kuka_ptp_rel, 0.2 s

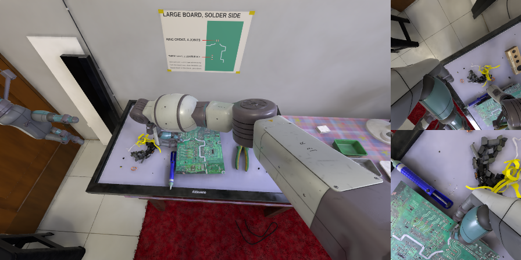R joints 99 -1 -98 65 62 -95 -26, 689 87 639, 10 -86 -51, -7 50 -86, 7, tips 21 44 153, 30 72 155, 6 71 155. L joints 50 90 -30 109 115 -70 103, 564 419 881, 1 -92 -40, 0 -40 92, 83, tips 21 14 152, 22 -125 154, 8 -54 93. Torso joints 371. Base. Head 0 52. Camera 231 0 1314, 62 0 -78, 0 -100 0

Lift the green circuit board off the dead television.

R: PTP_REL {A1 0.02, A2 -0.01, A3 -0.05, A4 -0.03, A5 0.05, A6 0.04, A7 0.00}
R: GRIP(4.2)
R: SET_thumb({thumb_x 0.1, thumb_y 2.3, thumb_z 0.0})
R: SET_index({index_x 0.1, index_y 3.5, index_z -0.6})
R: SET_middle({middle_x 0.0, middle_y 2.5, middle_z -0.1})
L: GRIP(83.3)
